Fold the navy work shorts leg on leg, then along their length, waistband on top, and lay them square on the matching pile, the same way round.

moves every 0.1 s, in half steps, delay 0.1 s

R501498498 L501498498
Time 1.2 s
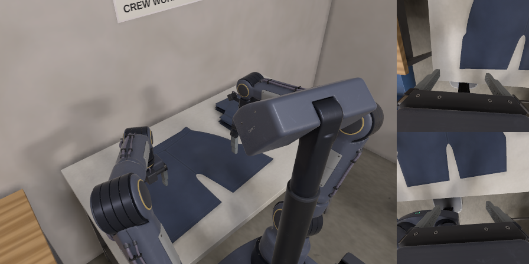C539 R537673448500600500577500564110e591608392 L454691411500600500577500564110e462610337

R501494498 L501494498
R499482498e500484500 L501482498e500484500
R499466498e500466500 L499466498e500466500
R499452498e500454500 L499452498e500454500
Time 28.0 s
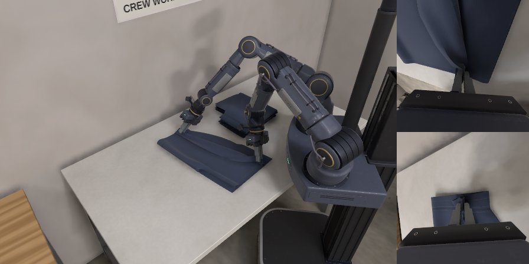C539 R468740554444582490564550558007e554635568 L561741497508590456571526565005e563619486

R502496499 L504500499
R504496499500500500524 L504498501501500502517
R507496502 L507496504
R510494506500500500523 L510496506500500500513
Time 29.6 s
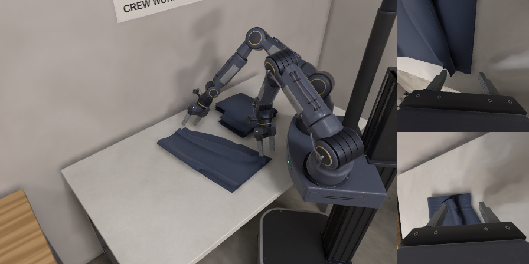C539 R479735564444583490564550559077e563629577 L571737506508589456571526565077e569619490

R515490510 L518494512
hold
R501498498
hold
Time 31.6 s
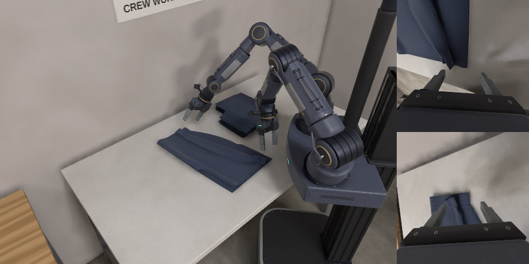C539 R481729565447584491565547560084e567623577 L573730508507591459571524566084e572613487

R499472490503500495503 L493472496504502501503
R499474490503500495500 L493472498506500500500
R499474488502498493503e501492496 L491474496506500500503
R499478488502498493500e501496498 L490476494506502500500
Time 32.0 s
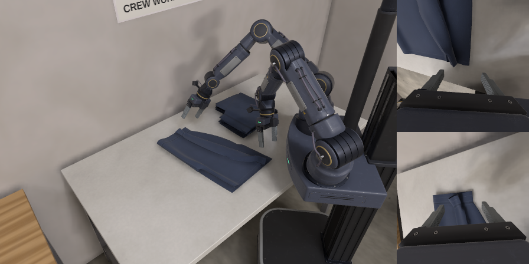C539 R480723563450586492566544561090e567620574 L571725508507593463572521566090e571608482

R497480488500504494503 L487478497506506500500
R498482484497512490500 L484480496510514499500
R499482482494518487500 L481482493512522497505
R499482480492522486500 L477484492512528497500
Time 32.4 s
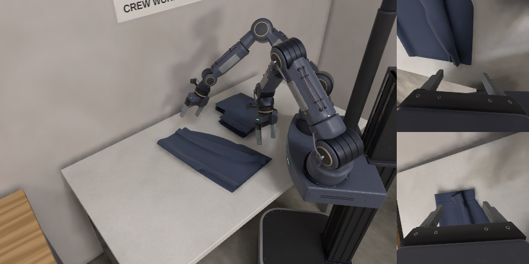C539 R480720561455589493570540559096e567618572 L568721508505595468575518564093e571604477

R498482478492524486504 L473484493512528499500
R499484475492526486500 L469482492514530498500
R498484471491526484500 L466482489513530496504
R499486473491524484500 L463484487512530497500
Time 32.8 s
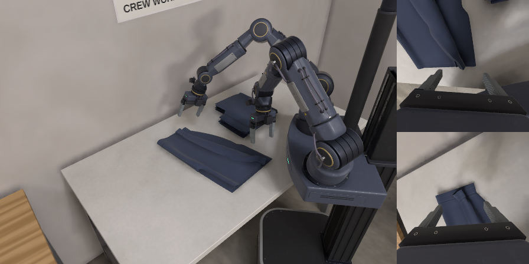C539 R479717557463593495583535544100e564616567 L563717506501597476587511549098e568601470

R498486471491524484504 L461486486512530499500
R500488469491526484500 L461486486514530498500
R497488468491526484500 L460488484514530498504
R496488470492526486500 L462490483513530496500
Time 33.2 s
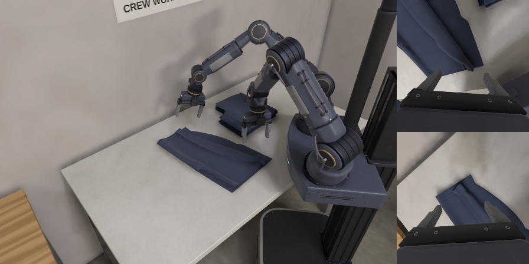C539 R479714551474596495593527526104e561616561 L555714504499599485595506530102e563598461

R495490472492526486505 L462490483513530496503
R493492475491526484500 L464492483513530496500
R494494477491526484500 L468494482512530499500
R492496479494526485500 L472496483512530499500
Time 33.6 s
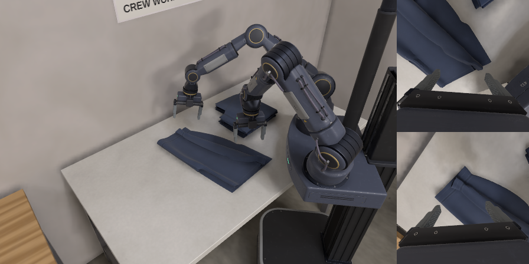C539 R477712546483598493598517507109e557619556 L547713501499600494600501509109e558597451

R491498484497526488500 L476498482508530498500
R489498484498528494500 L478498481504530499500
R490500486501530496500 L478498481500530500500
R490498486503530495500 L480498481500530500500
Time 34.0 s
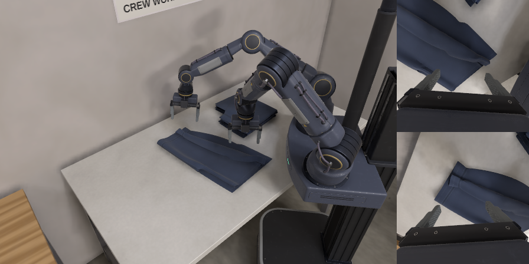C539 R475712543490599492599509487109e553622552 L541712497500600500599500488109e554598443

R490500486503528495500 L482500480500528500500
R489498489501528498500 L483500482501528502500
R491498490501528496500 L483500482501528502500
R491498490501528496500 L483500484500526500500
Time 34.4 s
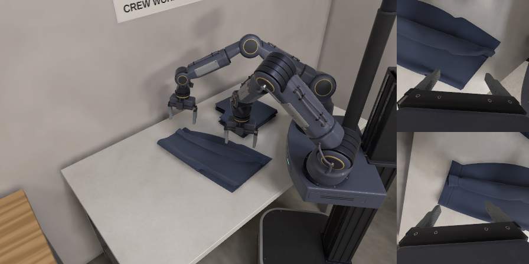C539 R473712540492600495594506467109e550624547 L537712493500600500595500467109e552599438

R491500488503526495500 L483500484500526500500
R491500490503524495500 L485500483500526500500
R493500491501524498500 L488500485500524500500
R493500491501522498500 L488500487500522500500
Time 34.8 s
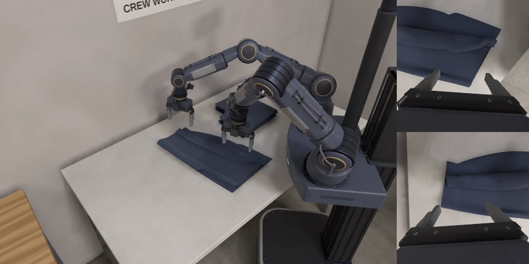C539 R470713538495600498587503450109e547628542 L533713490500600501587500450109e549601434

R493500491501522498500 L488502487500522500500
R493500491501520496500 L489502489500520500500
R494500493501520498500 L491502488500518500500
R496502493501518498500 L493500489501518502500
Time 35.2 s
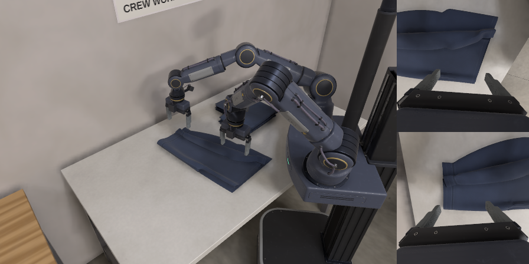C539 R469713536497600499578501437109e545631539 L530713488500600501578500437109e548602431

R496500493501516498500 L495500489501518502500
R496500493501514498500 L495500489500516500500
R496500495501512498500 L496502493500510500500
hold
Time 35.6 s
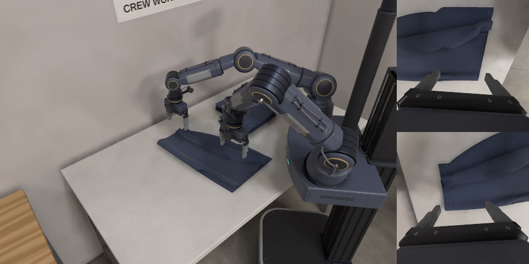C539 R467713535499600500570501428109e544634537 L529713485500600501569501428109e547603429

hold
L502498499
hold
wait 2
R504498501
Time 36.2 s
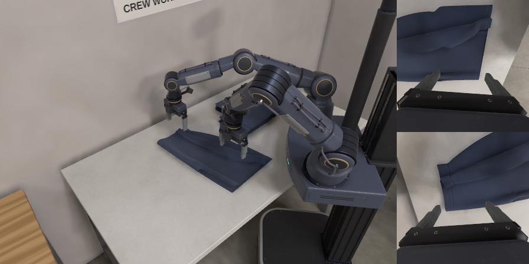C539 R467713535500600501568500426109e543636536 L528714485500600501568501427109e547603428

R505498503 L502500501
hold
hold
hold
R503534497 L502532501498502501500
